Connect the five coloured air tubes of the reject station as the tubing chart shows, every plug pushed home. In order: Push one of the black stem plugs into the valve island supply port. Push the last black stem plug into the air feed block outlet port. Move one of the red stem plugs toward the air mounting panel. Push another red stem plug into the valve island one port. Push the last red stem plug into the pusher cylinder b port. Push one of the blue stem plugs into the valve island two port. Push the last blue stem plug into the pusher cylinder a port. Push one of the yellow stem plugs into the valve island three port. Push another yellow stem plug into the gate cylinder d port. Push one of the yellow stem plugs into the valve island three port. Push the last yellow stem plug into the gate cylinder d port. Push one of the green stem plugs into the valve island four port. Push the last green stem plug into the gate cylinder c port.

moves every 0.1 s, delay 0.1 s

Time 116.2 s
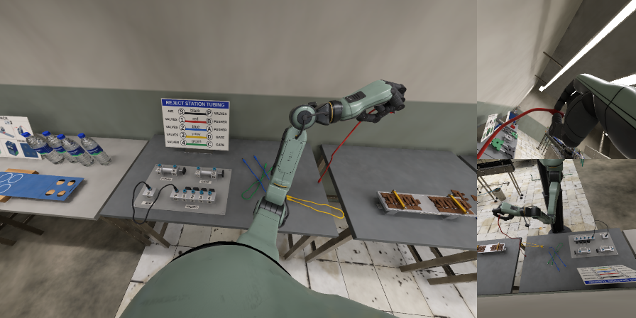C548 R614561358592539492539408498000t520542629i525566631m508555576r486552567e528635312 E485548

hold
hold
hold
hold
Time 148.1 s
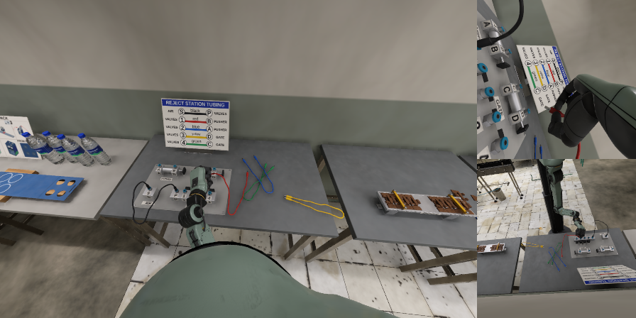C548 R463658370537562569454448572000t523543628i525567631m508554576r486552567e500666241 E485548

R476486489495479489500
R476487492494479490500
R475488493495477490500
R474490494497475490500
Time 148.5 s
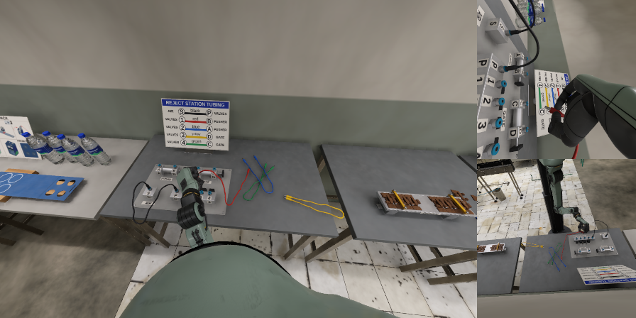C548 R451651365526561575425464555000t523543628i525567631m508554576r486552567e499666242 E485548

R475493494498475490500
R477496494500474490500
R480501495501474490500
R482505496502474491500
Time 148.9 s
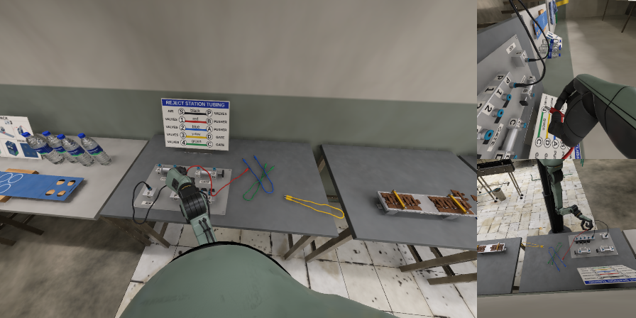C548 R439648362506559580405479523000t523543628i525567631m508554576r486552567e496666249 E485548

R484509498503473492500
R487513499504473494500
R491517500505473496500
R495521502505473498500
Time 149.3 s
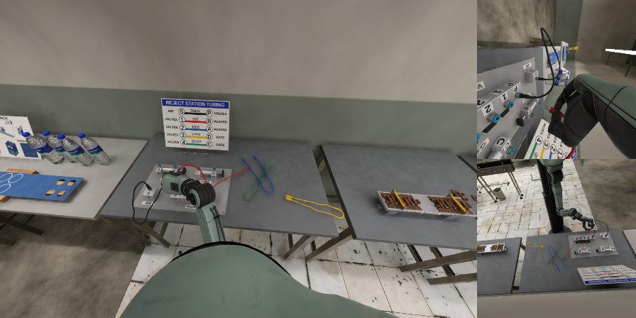C548 R431651361481555582402492483000t523543628i525567631m508554576r486552567e494666254 E485548

R500522503506474501500
R503521504508475505500
R505520506511478509500
R505518508511483510500t504522487
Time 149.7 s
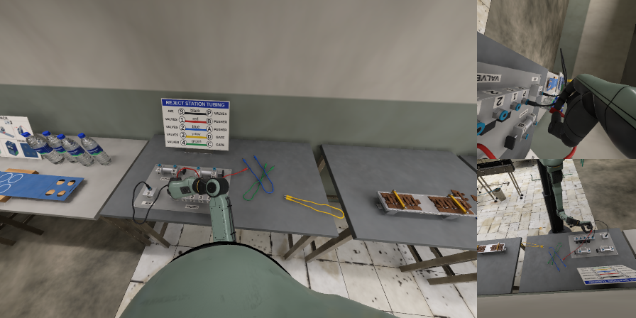C548 R429660361449545574416496445000t523543628i525567631m508554576r486552567e495665260 E485548

R501521508508490507500t504521488i504479485
R497523507504496504500
R497514504t504522487i505478484
R499504501i505478484
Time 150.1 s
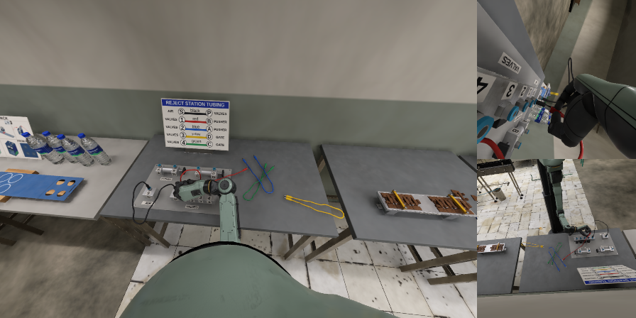C548 R428669364433529568428494431000t523543628i525567631m508554576r486552567e495665264 E485548

hold
Rt503519490i504481487m500500499
Rt502515492i503484490m500501498r500501499
Rt502511495i503488493
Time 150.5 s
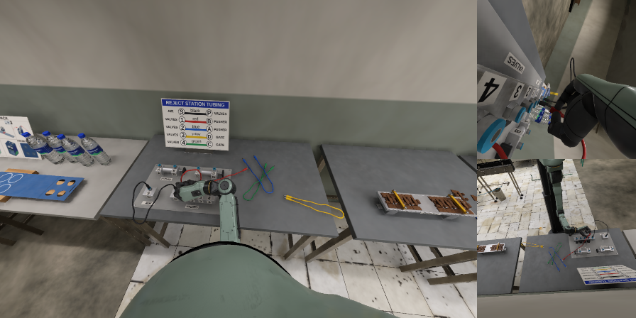C548 R428670364433529568428494431000t523543628i525567631m508554576r486552567e495665264 E485548

Rt501510495i501489493
Ri500489493m500500501
Rm500499501r500499501
R500501500500500499500
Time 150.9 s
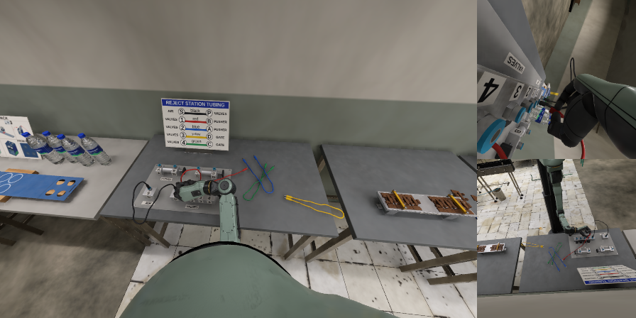C548 R428670364433529568428494431000t524542629i525566631m508555574r486553566e495665264 E485548

R498504502498498494500
R495507505496497488500
R495509504496497487500t502513494i502487492m500500501
R498508502497498489500t502515492i502485490
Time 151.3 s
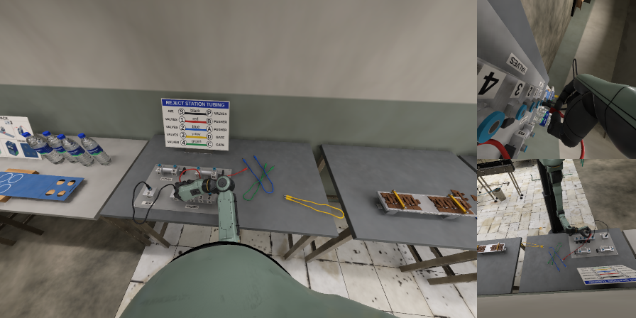C548 R427672365434537566429499429000t524542629i526567631m508554575r486552567e495664268 E485548

R499504501499499493500t502513493i500487491
Rt502514493i498486491
Rt502511495i500489494m500500499
Ri502490494
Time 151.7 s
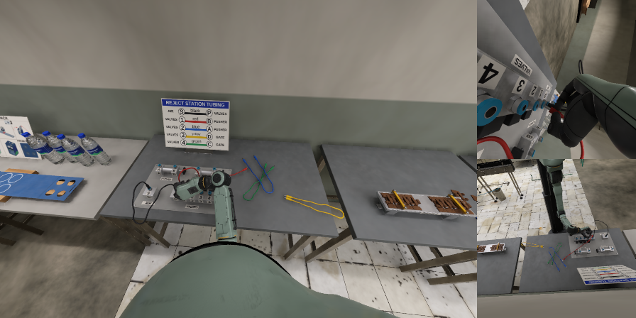C548 R426674366437545563431505428000t523542629i525566631m508554576r486552567e494663271 E485548

hold
R501502500
R501504500
R500504500
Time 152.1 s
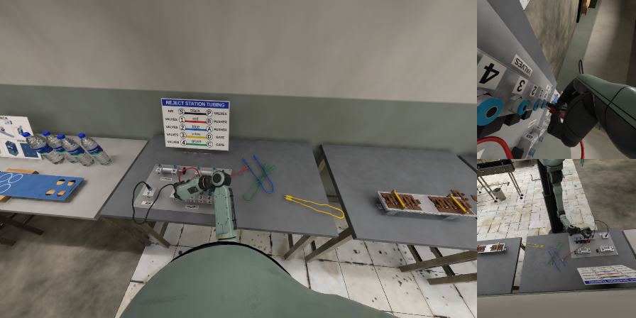C548 R427675366437546563431505428000t524542629i525566631m508554575r486552567e494663271 E485548

R500503499
R502504497502500500500t502512494i503489493m500500501
R505504494504499501500t502514493i503486492
R505504495503499501500t502517491i503484489
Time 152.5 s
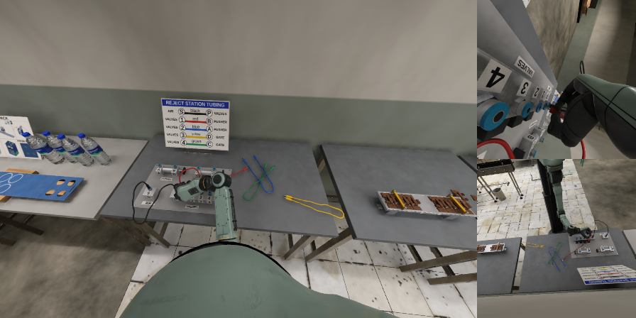C548 R427676365437544564431506428000t524542629i525567631m508554575r486552567e494663270 E485548

Rt503519490i503481487
Rt504521488i505479486
Rt504523486i505477483
hold
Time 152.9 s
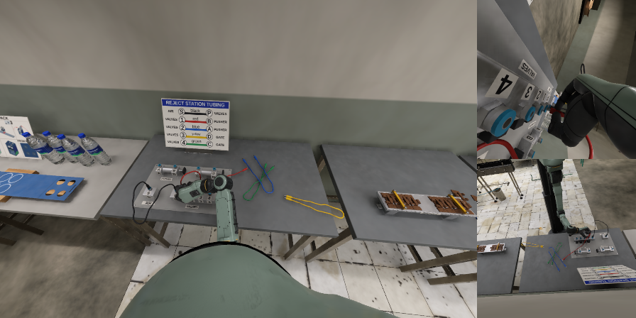C548 R428676364436542565431507428000t523543629i524567631m508554576r486552567e494664268 E485548

hold
R501504500
R502506501
R502508501
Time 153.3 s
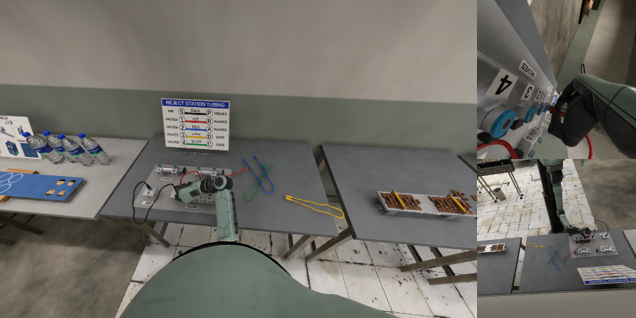C548 R428677364436542565431507428000t523543629i525567631m508554576r486552567e494664268 E485548

R502511501
R501514500
R501516500
R501514500
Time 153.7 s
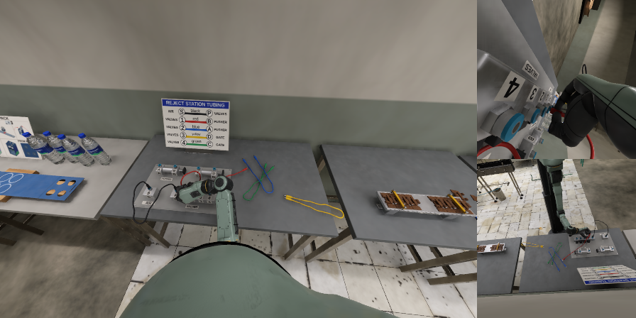C548 R428679365436541565431507428000t522543629i525567631m508554576r486552567e494664268 E485548

Rt504522486
R501511500
hold
R501505500
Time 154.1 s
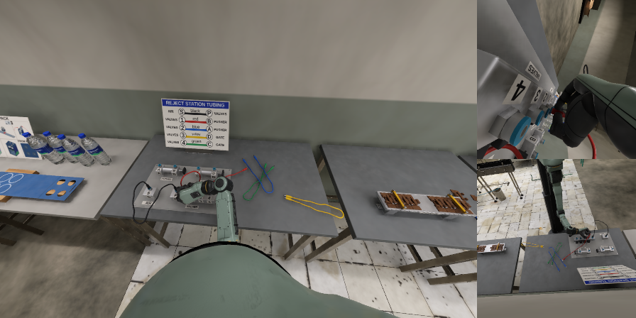C548 R428680365436541565431507428000t519543628i524568632m508554576r486552567e494664268 E485548

R501500500
R501497500
R501495500
R501495500
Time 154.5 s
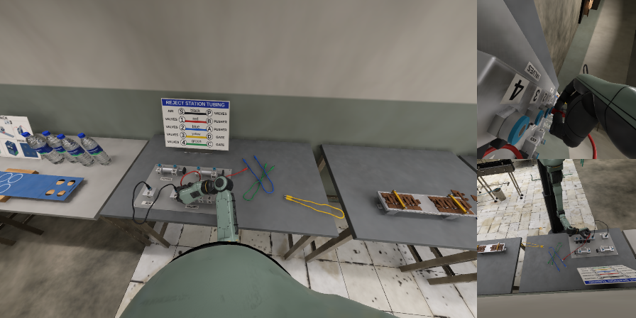C548 R428679364436543564431506428000t520543628i525568632m508554576r486552567e495664267 E485548

R501495500
hold
hold
R501500500t502512494i502487493
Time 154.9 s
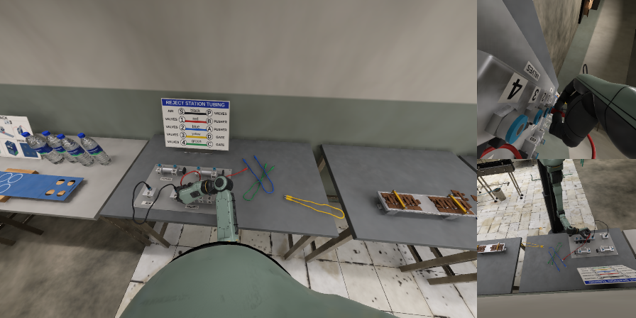C548 R428679364436543564431506428000t521543628i525568632m508554576r486552567e495664267 E485548

R501502500t499500500i500499500
R502501500t500499500i500501500
R502499499
R502498498t501499499i500501499
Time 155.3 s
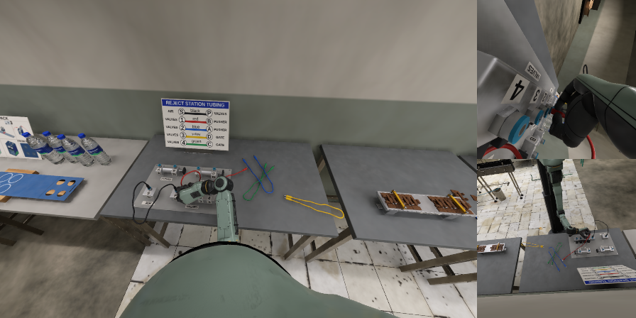C548 R428679364436542565431507428000t520543629i524568632m508554576r486552567e494664267 E485548

R503496496t500498500
R507494493t501495500i500505500m500500501r500500501
R511491491500501500500t501492501i499509500m500499506r500498506
R519485492497506501500t501494500i499508499m500498509
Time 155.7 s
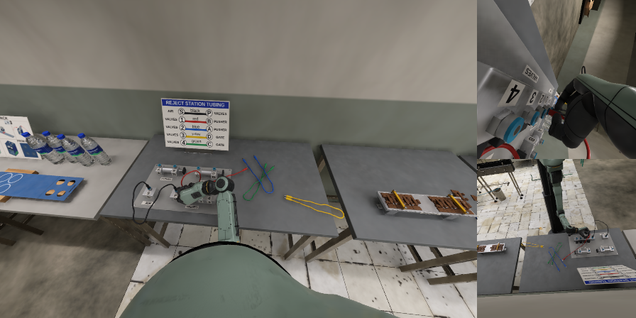C548 R430678362436542565431507428003t521540628i524570632m508554576r486552567e495664265 E485548

R527482495494511501500t501498500m500498509r500499506
R534484503491518502500m500500507r500499506
R539489511489523502500r500499506
R541494517489524502500m500501503
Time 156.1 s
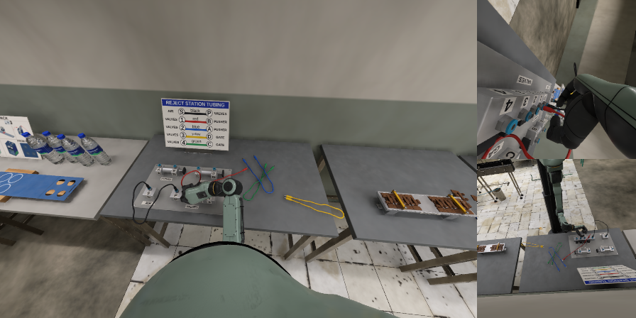C548 R442671361447547571420500440011t522535628i524578631m508552586r486550575e497665259 E485548

R542498521489524503500i500499500
R543500525488525502500r500500501
R543501527488525502500
R543503528489525502500
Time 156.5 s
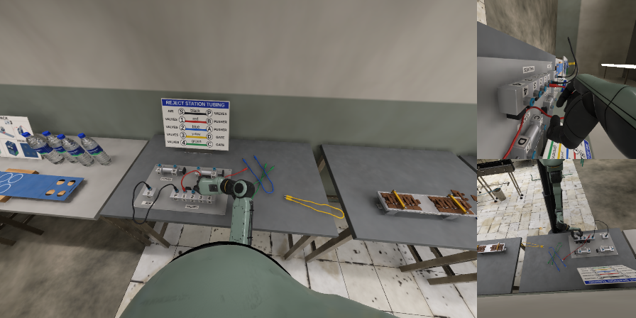C548 R462670370473559576404489474011t522535628i524578631m508553589r486549579e498666258 E485548

R543505529489525502500
R542506530488525501500
R542508530488525501500
R541508531489526502500
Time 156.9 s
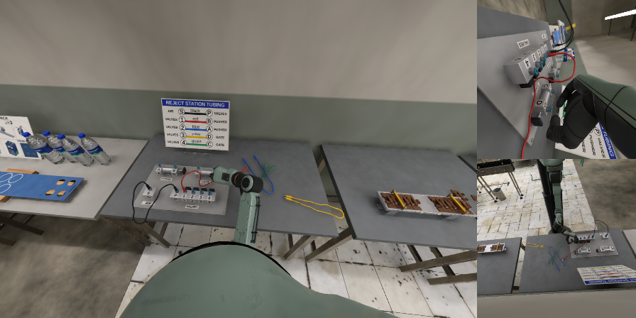C548 R483672382498573569402484514011t522535628i524577631m508553589r486549579e500665264 E485548

R540510532489525502500
R539512532488525501500
R537514531488525501500
R533517529489525501500
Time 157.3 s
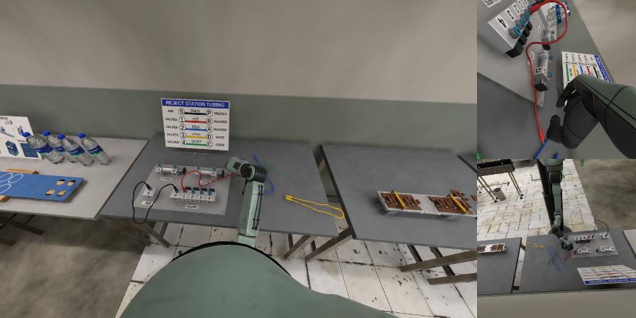C548 R502677395518584551416487552011t522535628i524577631m508553589r486549579e503662275 E485548

R528520527489524501500
R518520520492517501500
R508518512496509500500
R502511505
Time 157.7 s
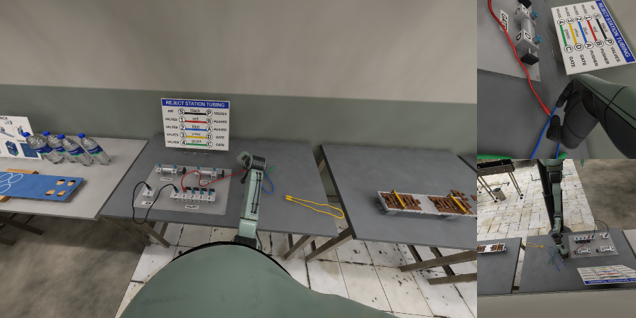C548 R515686405529592528438495578011t522535628i524577631m508553589r486549579e505657287 E485548

hold
R499501500
hold
R499501501
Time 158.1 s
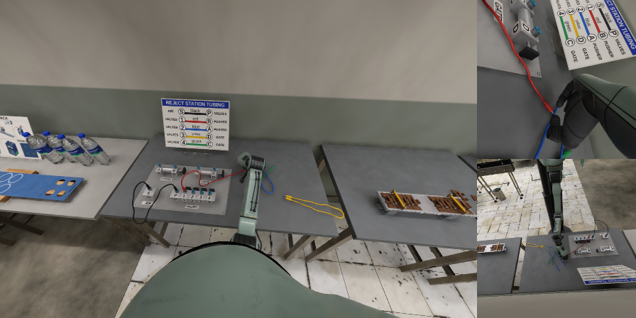C548 R515689407530592527440496580011t522535628i524577631m508553589r486549579e505657288 E485548

R495504506
R490508512500501499500
R491515511
R495519506
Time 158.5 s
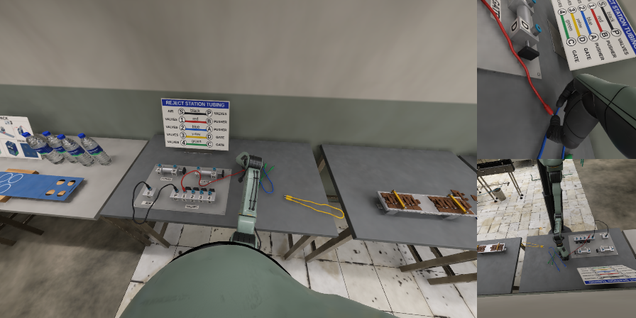C548 R513691409531591526441497580011t522535628i524577631m508553589r486549579e504656290 E485548

R498516502
R499510500
R500504500
hold
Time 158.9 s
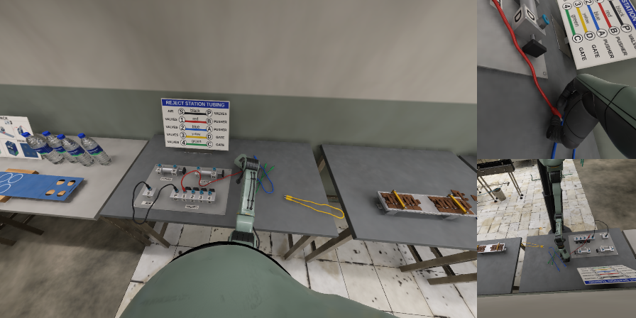C548 R512698411531591526441497581011t522535628i524577631m508553589r486549579e503656290 E485548

hold
Rt500503500i500497500
Rt500504500i500495500
Rt500504500
Ri501495500
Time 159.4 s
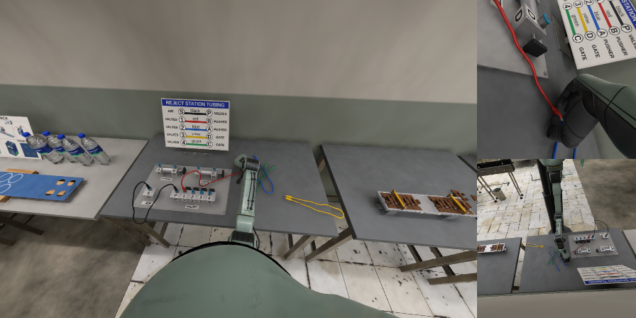C548 R512698411531591526441497581008t522537629i524575630m508553589r486549579e503656290 E485548

Rt500502500i501495500
hold
Rt500503500i500496500
Rt500499500i499500500
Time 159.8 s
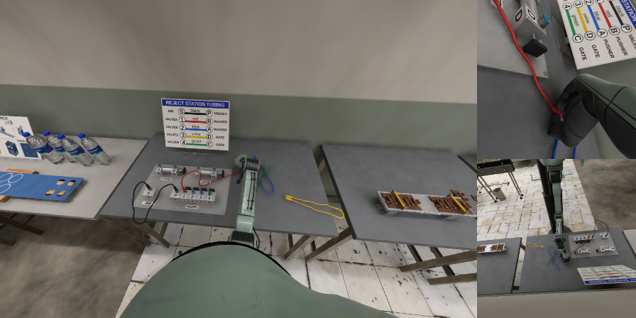C548 R512698411531591526441497581002t522540629i525569630m508553589r486549579e503656290 E485548

Rt501508496i501493496m500500498r500500499
Rt502516491i503485491m500500496r500500496
Rt503522487i504480487
Rt503520489i503482489m500500496r500500496
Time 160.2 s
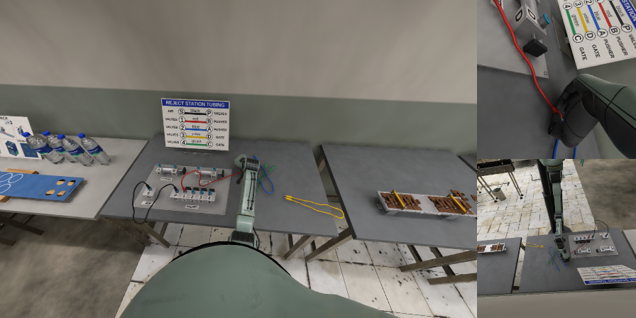C548 R512698411531591526441497581000t522541628i525568630m508553587r486549578e503656290 E485548

Rt503521488i502480487m500500496r500500497
Rt504521488m500500496r500500497
Rm500500496r500501497
Rm500500496r500501497
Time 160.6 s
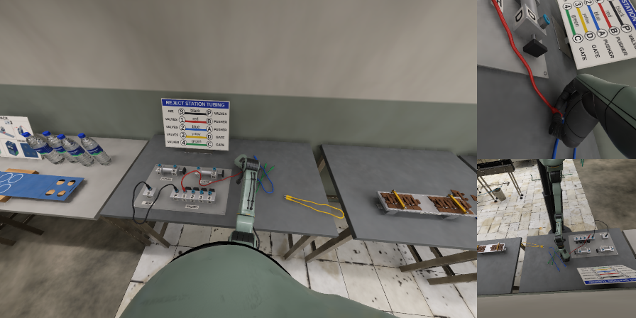C548 R512698411531591526441497581000t521542628i525568630m508553582r486549573e503656290 E485548

hold
R500498500m500500497r500501497
R500492500
R500483500502502502500t504518490i503483489m500501497r500501497
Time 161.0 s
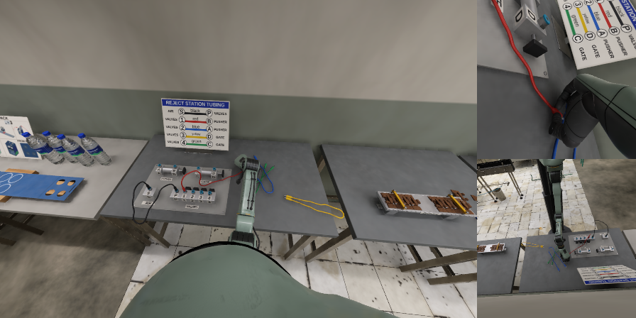C548 R512697411531591526441497581000t521542628i525568630m508553578r486550570e503656290 E485548

R500475500504505506500t504514492i502486491m500501497r500501497
R492470501505507512500t503510495i501490494
R478466504506508517500t503508496i499491494m500501499r500501499
R467468506506507521500t503510496i497490493
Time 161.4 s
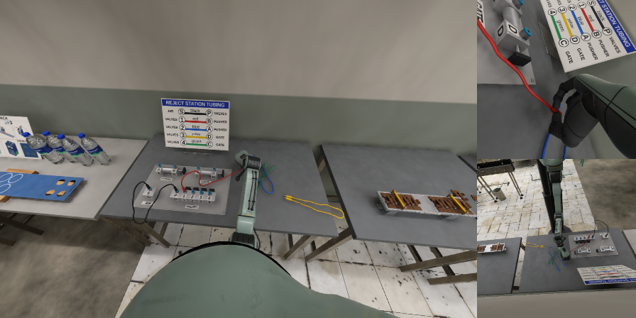C548 R510687411524593529447487584000t522543627i530567630m508554574r486551566e504657289 E485548

R459477505504504522500t504513494i502487492m500500501r500500501
R454484503503501523500t503516492i502485490
R453487501502499524500t503517491i500483489
R453489499501498524500t504519490i498482487
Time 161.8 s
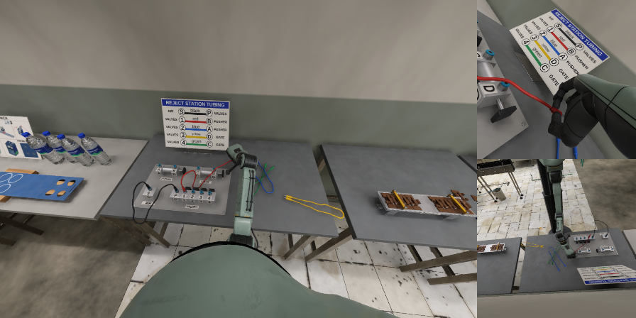C548 R491676413495594535461466586000t522543627i531567630m508554575r486552567e502657288 E485548

R452491498499497524500t505520489i502480486
R452492497497496524500
R453492497496495524500
R452492497495495523500
